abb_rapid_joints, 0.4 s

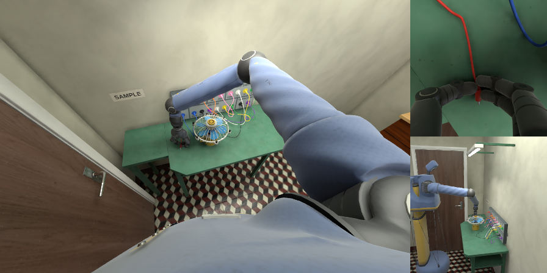R joints 85 12 -120 88 -59 -2 -82, 724 30 2, -4 2 -100, -38 -92 0, 0, tips 0 -14 158, 15 4 159, -15 14 160. Torso joints 865. Base. Head -12 53. Camera 131 -20 852, 59 -13 -80, -22 -98 0
MoveAbsJ [85.0,12.4,-119.7,87.9,-58.7,-1.8,-81.8], vmax, fine, tool0;
g_MoveTo 0.5;
Set_thumb [0.0,-14.2,157.8];
Set_index [15.2,3.9,159.2];
Set_middle [-15.2,13.6,160.3];
Set_torso [864.9];
Set_base [0.0,0.0,0.0];
Set_head [-12.5,52.6];

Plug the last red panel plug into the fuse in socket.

MoveAbsJ [84.9,12.3,-119.7,87.8,-58.6,-1.9,-81.8], vmax, fine, tool0;
g_MoveTo 0.0;
Set_thumb [0.0,-2.8,150.9];
Set_index [15.2,-4.6,154.2];
Set_middle [-15.2,1.2,154.3];
